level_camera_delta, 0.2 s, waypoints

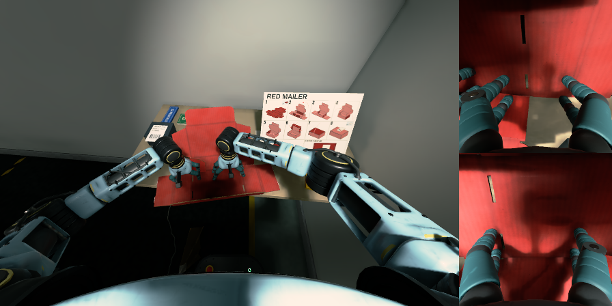R -4 603 357, 0 100 0, -99 0 -14, 112, tips 19 -66 131, 19 67 131, -19 66 131, -19 -67 131. L -183 592 337, 5 99 15, -99 7 -13, 80, tips 19 48 131, 19 -48 131, -19 -46 131, -19 48 131. Base. Head 0 52. Camera 618, 0 79 62, 100 0 0

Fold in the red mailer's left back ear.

R500507500500500500490t500502501i500497501m500499500r500505501 L516502510500500502501t500500500i500500500m500498500r500500500 B500500500 E497500
